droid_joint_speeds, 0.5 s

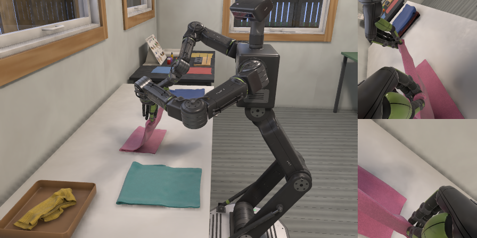R joints 113 22 -123 116 61 -70 108, 474 -79 978, 0 -5 -100, 99 -13 0, 0, tips 17 35 124, 22 51 126, 5 44 124, -13 47 122, -28 49 109. L joints 67 45 -64 93 100 -72 -55, 486 142 967, 10 -1 -100, 7 100 0, 0, tips 18 -50 122, 22 -66 125, 5 -63 125, -13 -59 122, -27 -62 109. Torso joints 450. Base. Camera 183 1492 1534, 12 -92 -38, -99 -13 0

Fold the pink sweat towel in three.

[-0.08, -0.07, -0.06, 0.15, -0.13, -0.11, 0.30, 1.00, 0.000, 0.000, 0.000, 0.000, 0.000, 0.000, 0.000, 0.000, 0.000, 0.000, 0.000, 0.000, 0.000, 0.000, 0.000, -0.14, 0.11, -0.02, 0.21, -0.06, 0.11, 0.02, 1.00, 0.000, 0.000, 0.000, 0.000, 0.000, 0.000, 0.000, 0.000, 0.000, 0.000, 0.000, 0.000, 0.000, 0.000, 0.000, 0.000, 0.000, 0.000, 0.000]
